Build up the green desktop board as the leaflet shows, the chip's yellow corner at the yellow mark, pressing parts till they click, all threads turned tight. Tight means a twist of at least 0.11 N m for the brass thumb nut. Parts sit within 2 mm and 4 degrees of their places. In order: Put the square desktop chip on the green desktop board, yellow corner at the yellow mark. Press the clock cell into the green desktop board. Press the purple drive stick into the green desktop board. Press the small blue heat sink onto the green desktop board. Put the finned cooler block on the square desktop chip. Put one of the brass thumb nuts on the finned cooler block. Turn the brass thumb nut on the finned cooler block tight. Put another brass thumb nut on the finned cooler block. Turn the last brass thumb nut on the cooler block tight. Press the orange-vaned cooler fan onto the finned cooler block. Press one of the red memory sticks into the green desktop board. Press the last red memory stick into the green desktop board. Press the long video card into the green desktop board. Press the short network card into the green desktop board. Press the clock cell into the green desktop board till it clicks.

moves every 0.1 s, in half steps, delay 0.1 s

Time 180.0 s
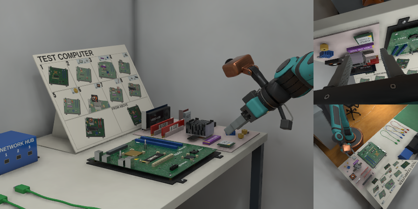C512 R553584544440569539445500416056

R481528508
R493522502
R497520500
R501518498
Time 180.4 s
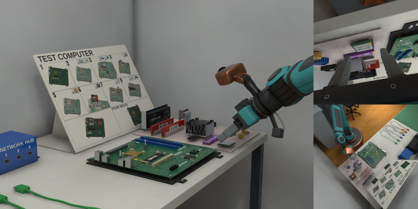C512 R550590545440569539445500416056

R501516498
R500510497
hold
hold
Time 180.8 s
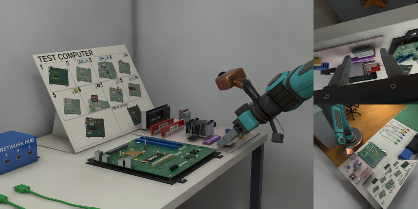C512 R550593545439569539445500416056

hold
hold
R501498498
R503496497
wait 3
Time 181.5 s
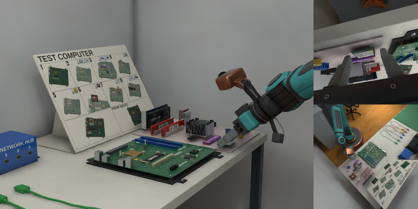C512 R550593545440569539445500416056

R501498498500500500460
R501496498500500500460
R501496498500500500460
R498496499500500500490
R498496499500500500490
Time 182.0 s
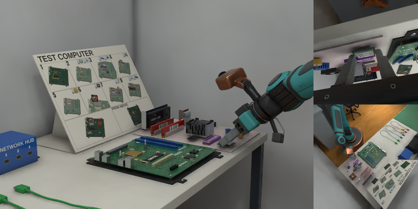C512 R550593545440569539445500416039

R500486497500500500490
R500474497
R488468493
R469470487
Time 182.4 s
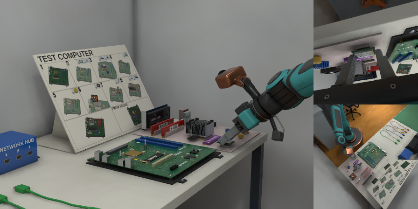C512 R550591545440569539445500416039

R438470478
R413468470
R392466461
R385468457
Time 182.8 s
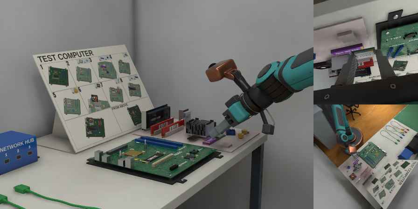C512 R541586542440570539445500416039

R379470455
R378474456
R376480455
R376484455
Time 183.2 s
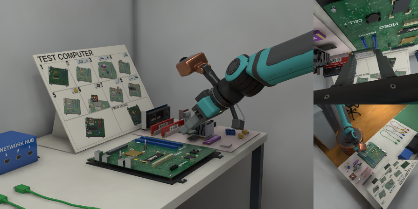C512 R519581534440570539445500416039

R376492455
R379504455
R392522461
R415536469
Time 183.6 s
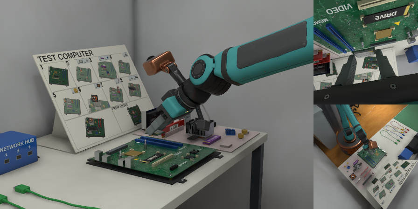C512 R497580526440570540445500416039

R447538480
R475532490
R494518495
hold
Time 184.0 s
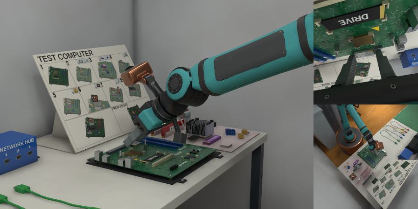C512 R485586522440569539445500416039

hold
hold
R504508498
R506518499
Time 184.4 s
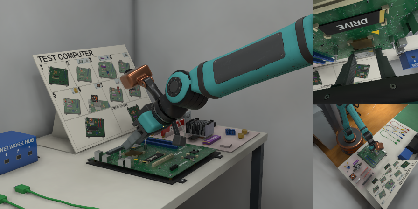C512 R485587522440569539445500416039

R506522499500498500500
R503518500
R500512500
R500510500
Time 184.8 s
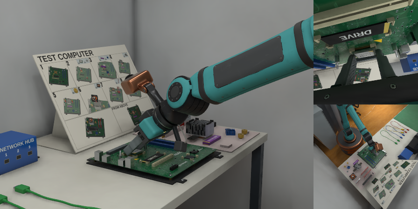C512 R485591522439569539446500416039

hold
hold
R501504498
R501500498
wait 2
R501500498500500500510
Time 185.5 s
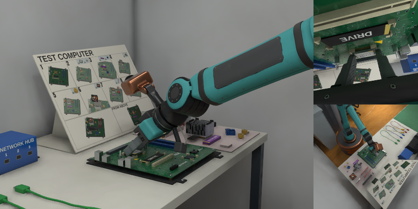C512 R485592522439569539446500416039

R501500498500500500509
hold
hold
R503494500
R503478500
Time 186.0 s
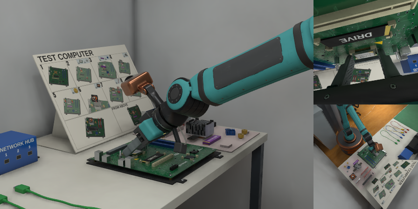C512 R485592522439569539446500416048

R504458501
R518440510
R535434524
R564442545
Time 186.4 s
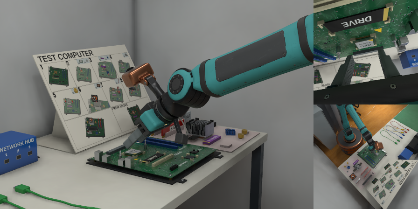C512 R487585523439569539446500416048

R586452563
R602466574
R607476578500502500480
R609484579
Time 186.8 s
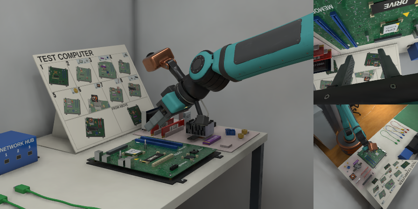C512 R502577535439569539446500416048

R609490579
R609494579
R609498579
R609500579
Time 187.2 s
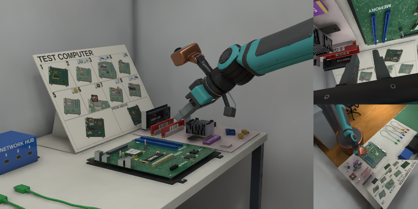C512 R521576549439569539446500416028

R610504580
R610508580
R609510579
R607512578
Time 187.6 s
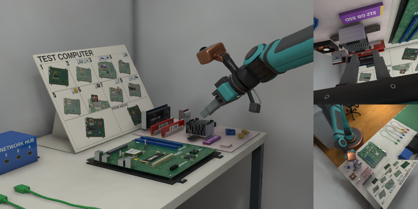C512 R540577564439569539446500416028

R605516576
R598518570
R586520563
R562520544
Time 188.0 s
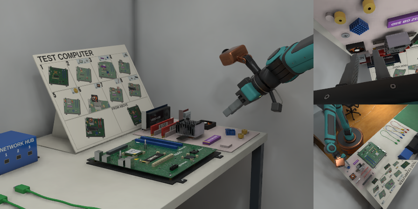C512 R559580578439569539446499416028

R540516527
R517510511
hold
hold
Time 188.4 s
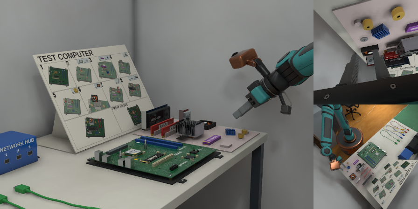C512 R566583583439569539446500416028

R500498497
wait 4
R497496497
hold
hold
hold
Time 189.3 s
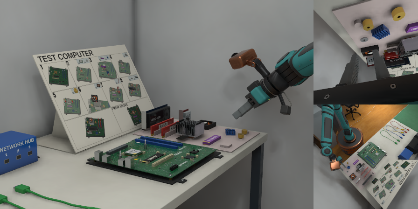C512 R566583583440569539445500416028

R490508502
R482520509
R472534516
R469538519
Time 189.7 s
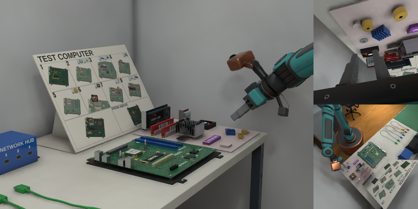C512 R564586584440569539445500416028

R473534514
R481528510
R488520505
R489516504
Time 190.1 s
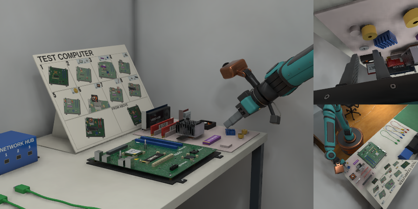C512 R559592587440569539445500416028

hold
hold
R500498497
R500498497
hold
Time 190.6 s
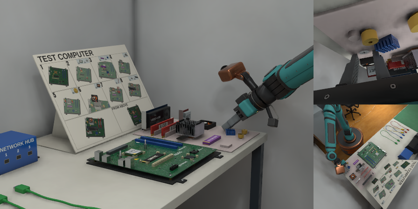C512 R558594588440569539445500416028

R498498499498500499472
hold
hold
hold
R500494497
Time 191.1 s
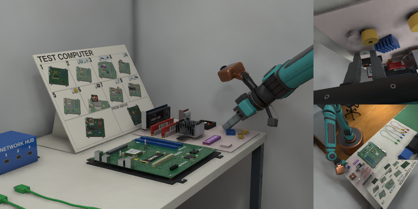C512 R558594588440570539445500416018

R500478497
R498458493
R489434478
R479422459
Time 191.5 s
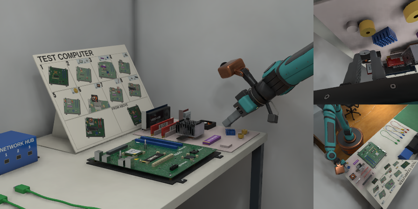C512 R558590587440570539445499416018

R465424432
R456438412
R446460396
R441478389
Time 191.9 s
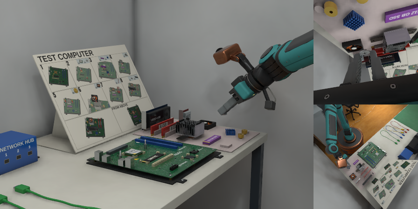C512 R552578575440570539445500416018

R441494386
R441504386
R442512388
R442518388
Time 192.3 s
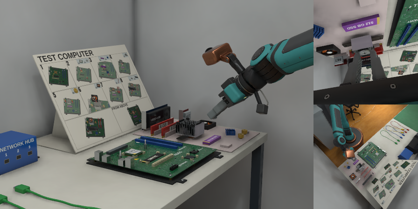C512 R541577555440570539445500416018

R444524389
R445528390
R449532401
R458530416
